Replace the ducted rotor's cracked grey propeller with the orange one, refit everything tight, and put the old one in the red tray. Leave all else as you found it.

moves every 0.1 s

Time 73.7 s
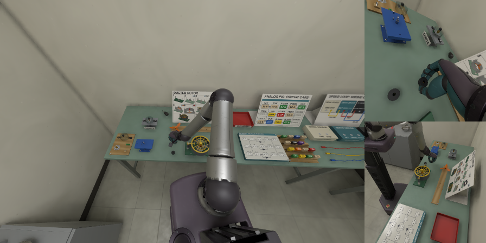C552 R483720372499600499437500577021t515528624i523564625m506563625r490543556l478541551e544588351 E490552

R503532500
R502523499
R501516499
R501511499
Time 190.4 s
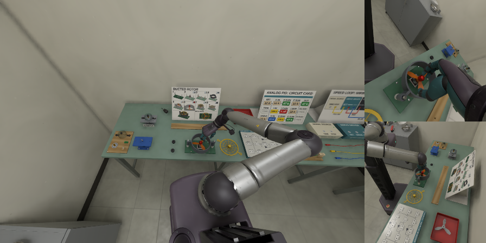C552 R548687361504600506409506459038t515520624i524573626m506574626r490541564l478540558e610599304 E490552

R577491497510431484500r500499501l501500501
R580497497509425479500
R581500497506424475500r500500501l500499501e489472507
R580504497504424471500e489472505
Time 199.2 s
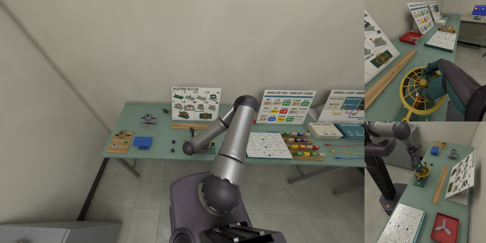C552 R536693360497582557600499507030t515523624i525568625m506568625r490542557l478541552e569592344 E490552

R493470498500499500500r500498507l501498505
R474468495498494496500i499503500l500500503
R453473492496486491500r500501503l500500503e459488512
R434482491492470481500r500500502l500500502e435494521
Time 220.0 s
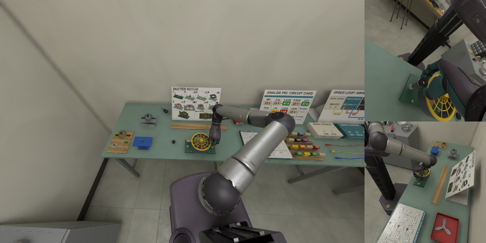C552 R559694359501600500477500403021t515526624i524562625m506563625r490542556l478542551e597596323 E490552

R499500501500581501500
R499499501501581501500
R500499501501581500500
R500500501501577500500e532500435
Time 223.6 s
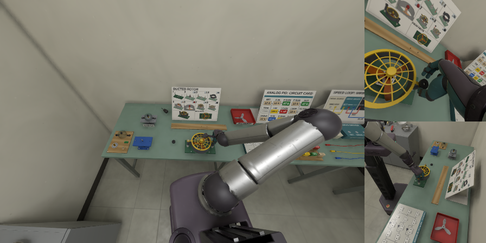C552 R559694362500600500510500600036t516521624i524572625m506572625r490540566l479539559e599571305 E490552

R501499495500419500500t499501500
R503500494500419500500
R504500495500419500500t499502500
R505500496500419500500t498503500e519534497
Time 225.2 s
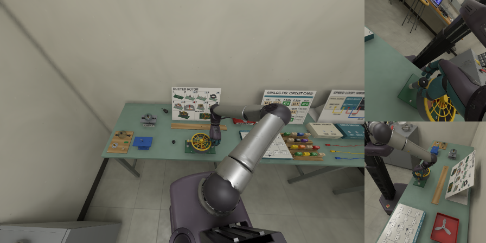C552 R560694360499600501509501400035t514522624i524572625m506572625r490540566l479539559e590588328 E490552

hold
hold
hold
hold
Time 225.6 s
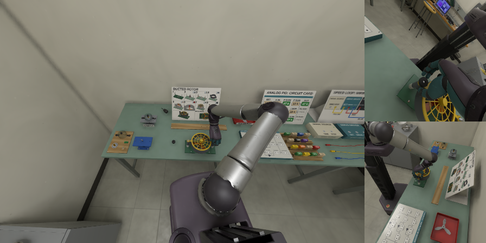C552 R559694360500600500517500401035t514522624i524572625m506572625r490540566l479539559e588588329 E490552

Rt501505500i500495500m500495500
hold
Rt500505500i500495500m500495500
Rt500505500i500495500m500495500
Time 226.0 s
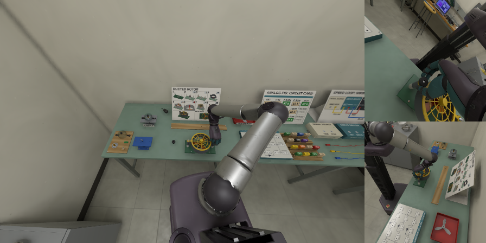C552 R559694360500600500517500401026t515526625i524567625m506567625r490540566l479539559e588588330 E490552

Rt500499500i500495500m500495500
R500499499500502500500t500502500i500499500m500499500
R500500499500511500500t501511497i499496499m500496498r500500499
R500500499500525500500t502521494i498492497m500492496r500500497l500500497
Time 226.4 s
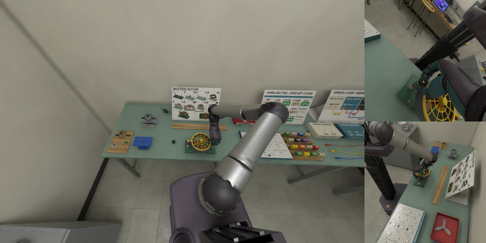C552 R560694360500600500511500401022t515528624i524565626m506565626r490540565l479539559e589588329 E490552

R500500499500544500500t502526491i498489496m500489495e520509484
R500499498500561500500t502524492i498489496r500500497l501500497
R499499498500573500500t503524492i498489497m500488496r500500497l501501498
R499499498500578500500l501501498
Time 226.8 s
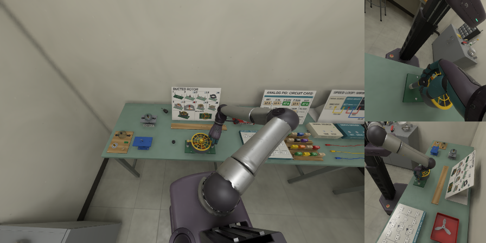C552 R559694360501600500451500413021t515528624i524563625m507565625r490540561l479540555e595590323 E490552

R499499499500580500500r500500497l500500498
R499499499500581501500
R499499499501582501500t503525491m499489495r500500497l500500498
R499499499501582501500
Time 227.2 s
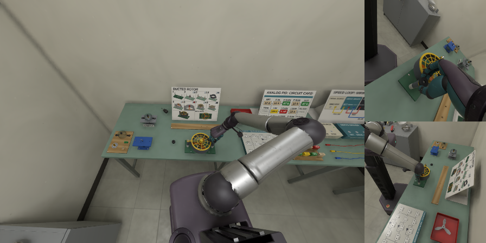C552 R559694360501600500402501481021t515528624i524563625m507564625r491540558l479540553e604586308 E490552

R499499499501582500500
R498499500500581500500r499501499l500501499
R498499500501581500500
R499499500501581501500
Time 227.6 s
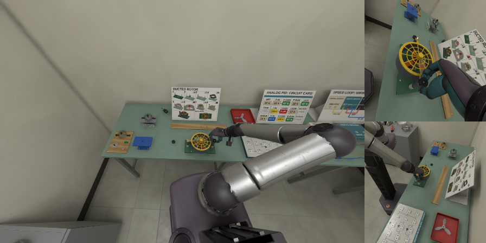C552 R559694361500600499422501562021t515527624i523562625m506563625r490541557l478541552e606577295 E490552

R499499500501581500500r500501499l500501499
R499499500501581500500
R500499500501581499500e477490538
R500499500500581499500i499492497r500502499
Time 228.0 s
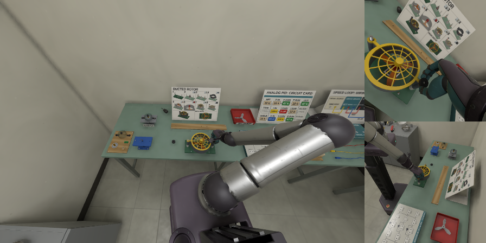C552 R559694361498600500498500600021t513527624i523561625m506563625r490542556l478542551e601570299 E490552

R501499499500581498500e477513555
R500500499499581498500
R500500499499581498500e475527558
R500499499499580498500e476531553
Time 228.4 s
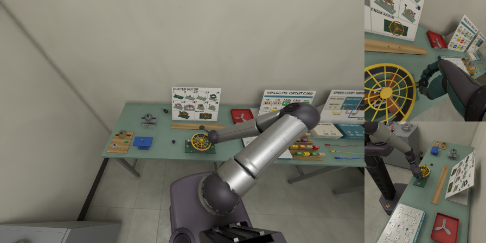C552 R560694361498600501575501566021t513527624i524561625m506563625r490543556l478542551e595575315 E490552

R499499499499580498500
R499499499499581498500t506527491m499490496e484534537
R499499499499581499500
R499499499499581500500
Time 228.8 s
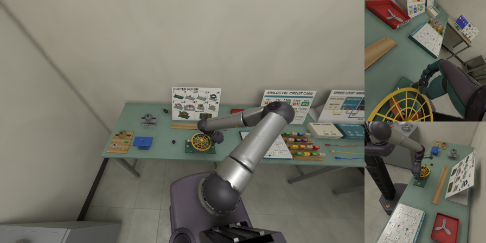C552 R560694360500600501599500486021t514527624i524562625m505563625r490543556l478542551e590584327 E490552

R499499499499581500500e501531512
R499500499499581500500
R499500499499581501500
R499500499500581501500e519525489
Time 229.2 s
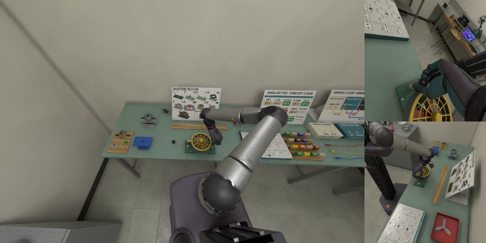C552 R560694360500600501553500415021t516528624i524563625m505564625r490543556l478542551e591593329 E490552

R499500499500581501500
R499499499500581501500
R499500500500582501500e532515466
R499499500500580501500
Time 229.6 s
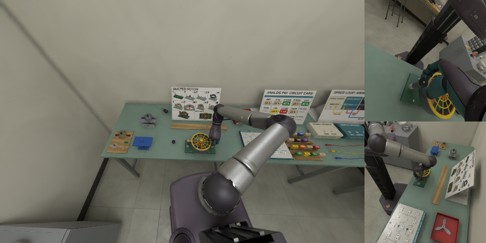C552 R559694360501600500471501404021t515528624i524563625m505564625r490543556l478542551e599598322 E490552

R499499500500573501500
R499499500500563501500
R499500500500556501500
R499500500501552500500
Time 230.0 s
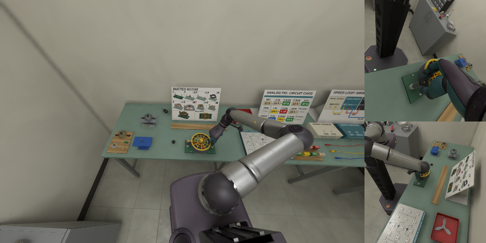C552 R559695360501600499417500444020t513528624i524562625m506565625r490543556l478542551e607599309 E490552

R499500500501550500500
R499499500501547500500
R499499501501535501500
R499499501
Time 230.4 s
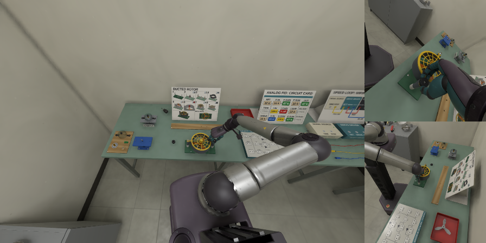C552 R559695360500600499401500486020t510529624i524562625m506566625r490543556l478542551e612597299 E490552

R499499501501510500500t510525492m500487495
hold
Rt512525492m500486495
hold
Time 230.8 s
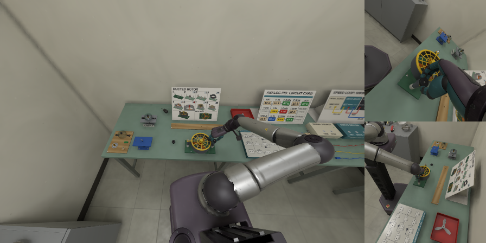C552 R559695360500600499400500491020t510529624i524562625m506566626r490543556l478542551e612596297 E490552

Rt513529489i497490496m499484493
Rt513535485i497486495m499481491
R500499500501502500500t513536484m499480491
R500499499501507500500e503501491
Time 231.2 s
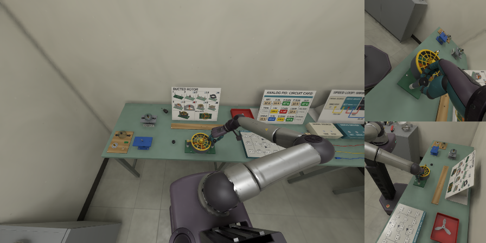C552 R559695360500600500400500492019t512530624i525562625m506566625r490543556l478542551e612596296 E490552

R500499499501514500500t513536484i496485494
R500499498500519500500
R500499498500522500500e505497481
R500499498500522500500e506500479
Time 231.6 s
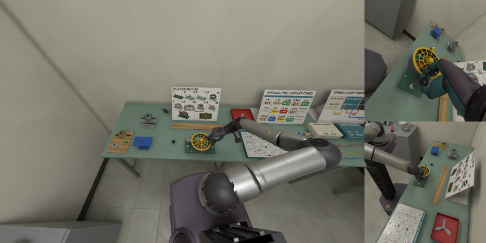C552 R560694360500600499401500511019t512530624i524562625m505566625r490543556l478542551e614595292 E490552

R499499498501521500500
R499499498501520499500t514535484
R499499498500519499500
R499499498500518500500
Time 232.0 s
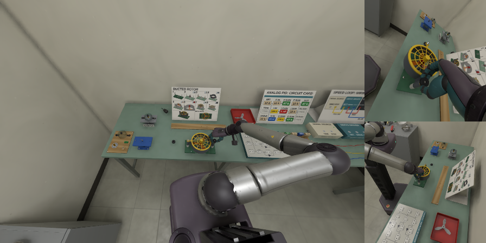C552 R559694359500600500405500530019t511530624i524562625m505566626r490543556l478542551e615594287 E490552

R499499499500517500500t516535483m500479490
hold
R499499499500508500500
hold
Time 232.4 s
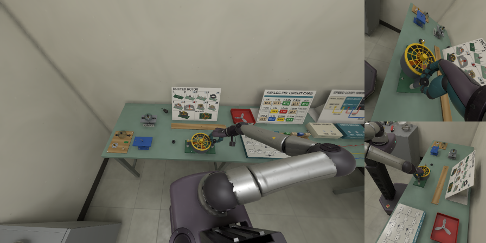C552 R559694359500600500409500541019t511530624i524562625m507567626r490543556l478542551e614592286 E490552

hold
Rt517535483m498477489
hold
hold
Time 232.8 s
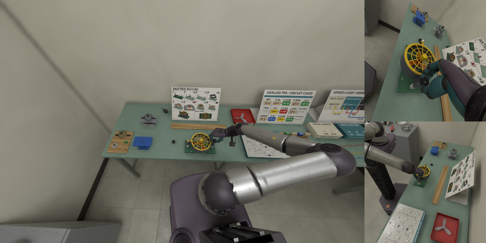C552 R559695359500600500409500542018t512530624i524562625m503566625r490543556l478542551e614591285 E490552

R499499499t518535483i497484494m502480491
hold
R498499499
Rm499479490
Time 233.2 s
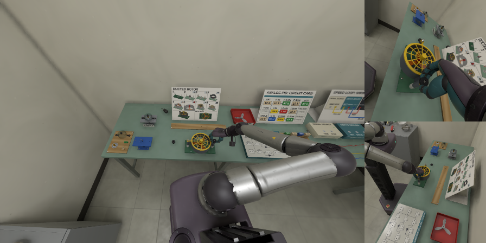C552 R559694360500600500409500542019t514530624i526562625m506566625r490543556l478542551e614591285 E490552

hold
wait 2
Rt509519494i497492497m501490496
R498499498500499500500t500501500i501500500m501500500
R498499498500489500500t500498500i500502500m500502500
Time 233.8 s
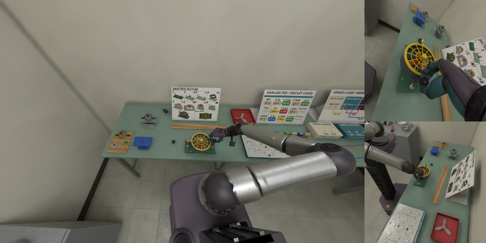C552 R559694359500600500409500541021t512528624i526562625m504567626r490543556l478542551e614591286 E490552

R498499498500477500500t501496500i500504500m500504500
R498499499500462500500t502492500i500509500m500508500r500499502l500499501
R499499500500450500500t503493500i499508501m501508500r500496504l501497503
R500499502500442500500t502496500m502502500r500499505l500499504
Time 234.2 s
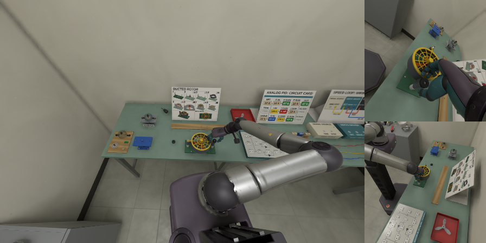C552 R559694359500600500400500503037t515521624i525571625m504575626r490541559l478540553e614597290 E490552

R500500502500439500500t501500500i498501500m502498500r500499503l500499503
R500499502499437500500i499500500r500501504l500499505
R499499502499440500500i499500500
R499499501499455500500r500500503l501500504
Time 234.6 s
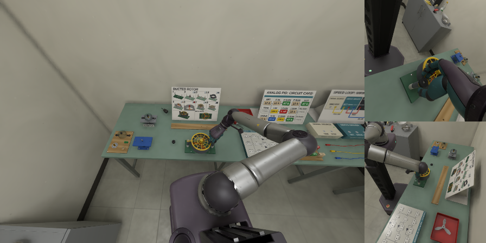C552 R559694360500600500419500442036t515521624i524572626m506572626r490542563l478539558e610602305 E490552

Rr500500502
hold
Rr500499501
hold
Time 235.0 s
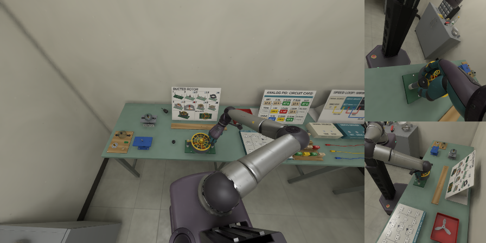C552 R559694360500600500429500430036t515521624i524572626m506572626r490541565l479539560e607603311 E490552

Rr500499501
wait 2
R500499499t500504500i500494500m500495500
hold
Rt500504500i500494500m500494500
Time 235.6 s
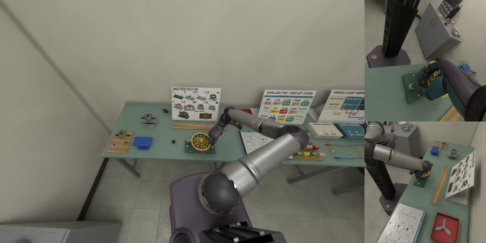C552 R559694360500600500429500430029t515524624i524567626m506568626r490540566l479539560e607602311 E490552

Rt500504500i500494500m500494500
Ri500494500m500494500
R500499499501501499500t499500500i500498499m500499499e502502497
R500500499501509499500t500509498i499495498m500496498r500500499l500500499
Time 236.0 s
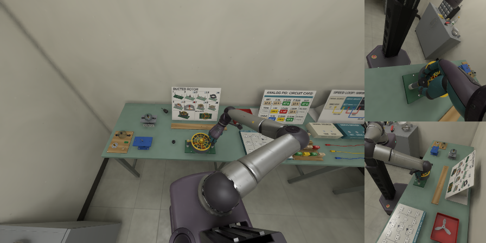C552 R559694360500600500429500430024t515525625i524564626m506565626r490540566l479539560e607603311 E490552

R500500499501519500500t501519495i498491497m500492496r500500497l500500497
R500499499500526500500t502524492i498488496m500488495
R499499499500527500500i498488496r500500497l501500497
R499499500500521500500t505523493i498487496m499486495r500500497
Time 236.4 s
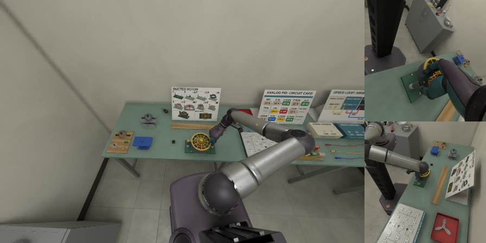C552 R559694360500600500417500444021t513528624i524563625m507565625r490540563l479539557e610603306 E490552

Rr500500497l501501498
Rt508523492m499485494r500500497l500500498
R499499500
Rt510523492r500501497l500500498
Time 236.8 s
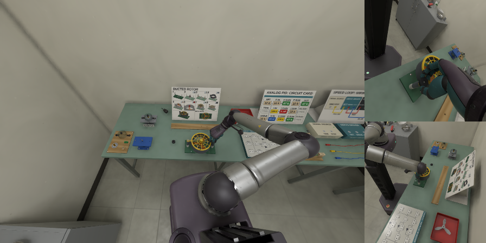C552 R559694360500600500410500456020t511529624i525562625m506564626r491540559l479540554e611602303 E490552

hold
Rt511527490i496486495m499484493l500501498
Rt511533486i495482493m499481491r499501499
R500499499500502500500t512534485l500501499
R501499499500507500500i496481492r499501499l500501499
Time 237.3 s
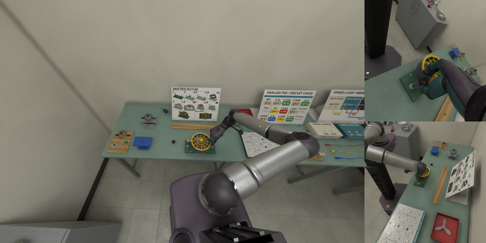C552 R559694360500600500410500456019t511529624i524562625m505564625r490541557l478541552e611602303 E490552

R501499499500514500500r500502499
R501499499501519500500
R500499498501522500500
R500499498501522500500t515533485
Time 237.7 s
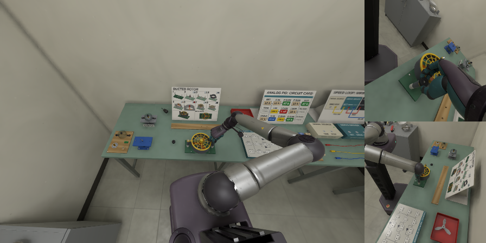C552 R560694360500600500404500471018t509530623i526561625m505564626r490543556l478541551e613601299 E490552

R500499498500522500500
R500499498500520500500t518533485m500480490
R500499498500519500500t519534485i494482493m500479490
hold
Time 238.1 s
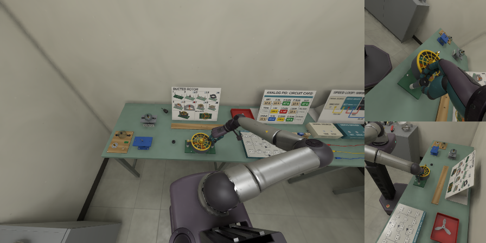C552 R560694360500600500400500491018t508530623i526560625m507566626r490543556l478541551e614600294 E490552

Rt521534484
R500499499
hold
hold
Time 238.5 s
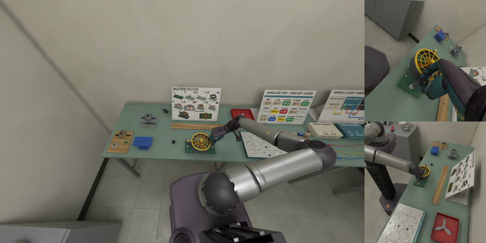C552 R560694360500600500400500497019t508530623i524562626m508565626r490543556l478541551e614599293 E490552

Rt516527490i497484494m498483493
Rt506509498i499495498m499494498
Rt500499500i500501500m500501500
R500498498t501497500i500503500m500503500
R500496498t501495500i499505500m500504500
R500493498500499500500t505486500i500515499m499513499r500498504l500500503
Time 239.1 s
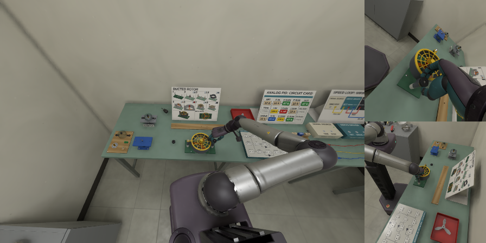C552 R560694360500600500400500498027t508526623i524566626m508569626r490543556l478541551e614599292 E490552

R499486499500489500500t505489501i499513500m499512499r500499503l500499503
R496480499500475500500t505494501i500507500m499505499r500498506l501498506
R482477502501455500500m499498500r500499504l500499503
R466478505500438500500t502501500i500499500r500500504l500500503
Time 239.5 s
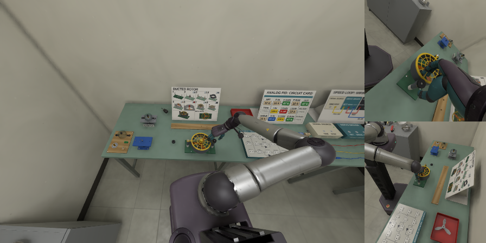C552 R559689360500600500403500478047t514516624i524578626m507578625r490541562l478540556e613598297 E490552

R450484508500427499500r500500502l500500502
R441490509499421499500r500500502e447508589
R435495509499419499500r500500502
R433498509499418499500r500500502l501500501
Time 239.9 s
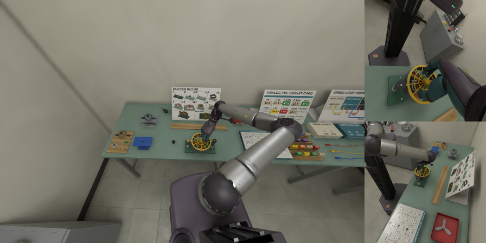C552 R543685362500600501448501415045t515517624i524577626m506577625r490541565l478540558e600599321 E490552

R432499509499418499500r500499501
R432499509499419500500
R432499509500419500500l500499501e409492554
R433499509500419500500e409485542
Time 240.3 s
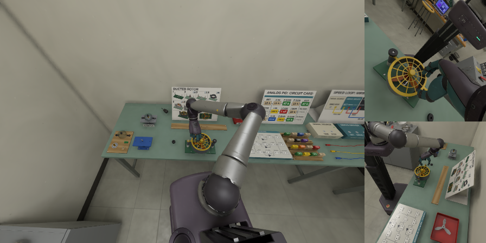C552 R523685365500600500532500405045t515517624i524577626m506577625r490540566l479539559e575599343 E490552

R433499509500419499500e406474531
R434499509500419499500e412476521
R434502509500419499500
R436507509500419500500
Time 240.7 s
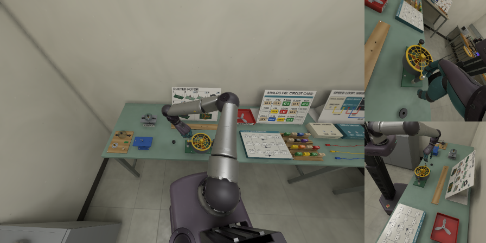C552 R503686369500600500593500463045t515517624i524577626m506577625r490540566l479539560e548592351 E490552

R443521507500419500500
R452534506500419500500
R466545504500419500500e482509503
R477550502500421500500
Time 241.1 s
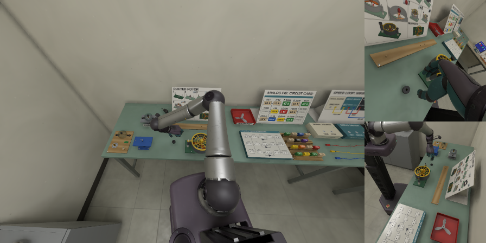C552 R486694372500600500588500547045t515517624i524577626m506577625r490540566l479539560e535592353 E490552

R487548500500431500500
R494543498500444501500
R498534497500464501500
R501526497500480501500
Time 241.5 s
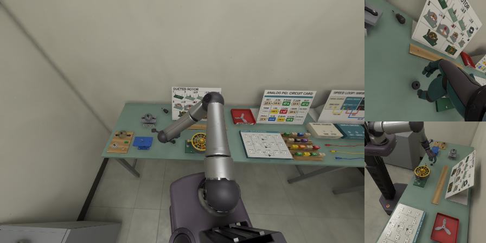C552 R483708372501600500541500591045t515517624i524577626m506577625r490540566l479539560e536595353 E490552

R501517498
R502511498
hold
hold
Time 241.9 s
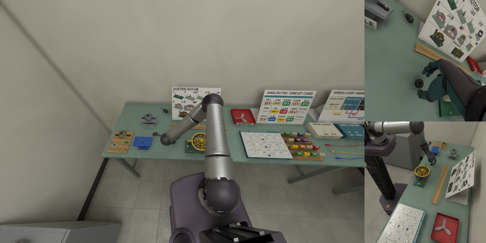C552 R483713372501600500534500594045t515517624i524577626m506577625r490540566l479539560e536597354 E490552

hold
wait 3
R502499500
hold
hold
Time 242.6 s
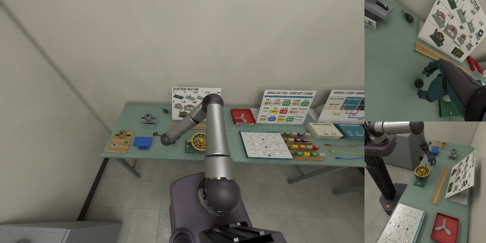C552 R483713372500600500534500594045t515517624i524577626m506577625r490540566l479539560e536597354 E490552

R502506499t500505500i500494500m500495500
R502512499e500512502
R502516499i500494500m500495500e500516503
R501516499t500504500i500494500m500495500
